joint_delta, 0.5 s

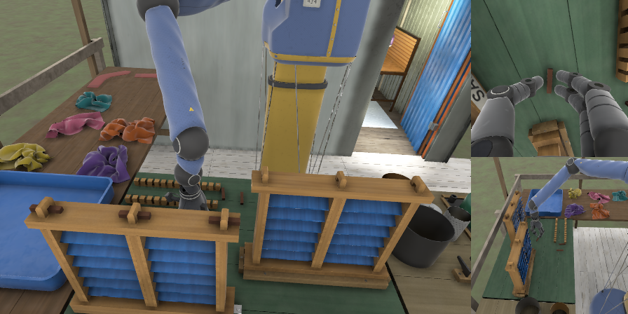R joints 86 38 -127 71 -52 10 -33, 842 -440 854, -3 1 -100, -94 35 3, 22, tips 0 -23 176, 15 21 178, -15 21 178. Torso joints 926. Base. Camera 1441 -305 1613, -81 -2 -59, -5 100 4

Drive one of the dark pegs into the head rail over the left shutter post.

R455492534464500486472501t500499500i500501500m500500500 T502 B500500500
